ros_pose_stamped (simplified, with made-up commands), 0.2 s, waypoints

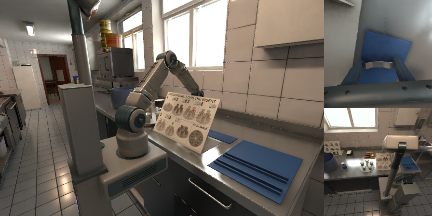R 590 58 30, -9 -3 -100, 94 33 -9, 64. Base. Camera -233 -610 429, 59 76 -25, 79 -62 -3
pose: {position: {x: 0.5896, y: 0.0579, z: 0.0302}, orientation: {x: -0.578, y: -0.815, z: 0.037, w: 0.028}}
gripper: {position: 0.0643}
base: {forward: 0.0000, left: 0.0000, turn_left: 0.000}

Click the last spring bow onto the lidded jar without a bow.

pose: {position: {x: 0.5897, y: 0.0585, z: 0.0406}, orientation: {x: -0.580, y: -0.814, z: 0.037, w: 0.028}}
gripper: {position: 0.0545}
base: {forward: 0.0000, left: 0.0002, turn_left: 0.000}
